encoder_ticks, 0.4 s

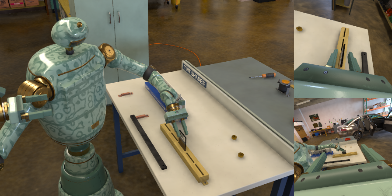R joints -2 48 74 132 -76 99 -47, 255 -350 478, 59 81 -7, 81 -58 3, 110. L joints 44 47 -53 104 -142 48 -4, 561 169 116, 62 -49 -61, -62 -78 0, 32. Torso joints 389. Base. Camera 1016 -932 1025, -44 74 -51, 86 50 -2
2021,2594,2892,3545,1178,3175,1511,110,2547,2586,1448,3227,437,2590,2007,32,389,0,0,2048

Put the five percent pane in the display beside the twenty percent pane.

2021,2594,2892,3545,1178,3175,1511,110,2544,2584,1447,3224,434,2588,2008,0,389,0,0,2048
